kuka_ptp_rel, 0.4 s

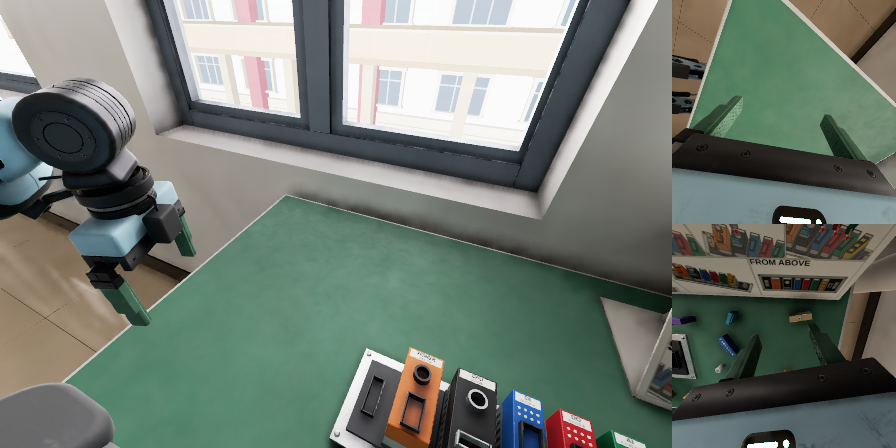R joints 125 80 -80 83 -88 91 -12, 502 -581 121, 18 6 -98, 26 -97 -1, 66. L joints -20 99 70 131 105 -98 -18, 365 359 143, 1 -1 -100, 93 36 0, 110. Torso joints 322. Base. Camera 220 36 437, 73 34 -60, 42 -91 0

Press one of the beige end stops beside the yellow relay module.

R: PTP_REL {A1 -1.52, A2 -0.83, A3 0.11, A4 -5.76, A5 -0.64, A6 -2.13, A7 -1.78}
